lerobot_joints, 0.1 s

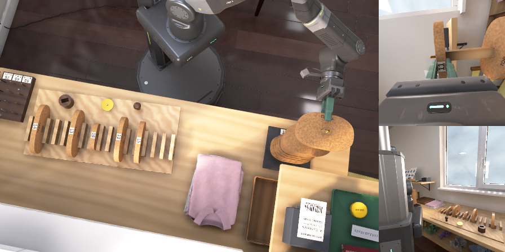R joints -27 50 70 83 -79 31, 699 76 407, 64 -77 0, 1 0 -100, 20. Torso joints 533. Base. Camera 623 -439 1478, -16 14 -98, 62 78 1
{"j1.pos": -27.3, "j2.pos": 50.1, "j3.pos": 69.9, "j4.pos": 83.5, "j5.pos": -79.2, "j6.pos": 31.1, "grip.pos": 18, "t1.pos": 532.6, "forward.pos": 0.0, "left.pos": 0.0, "turn_left.pos": 0.0}

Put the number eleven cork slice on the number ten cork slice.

{"j1.pos": -27.4, "j2.pos": 54.8, "j3.pos": 70.0, "j4.pos": 82.6, "j5.pos": -79.8, "j6.pos": 35.9, "grip.pos": 0, "t1.pos": 532.5, "forward.pos": -0.1, "left.pos": -0.1, "turn_left.pos": 0.0}
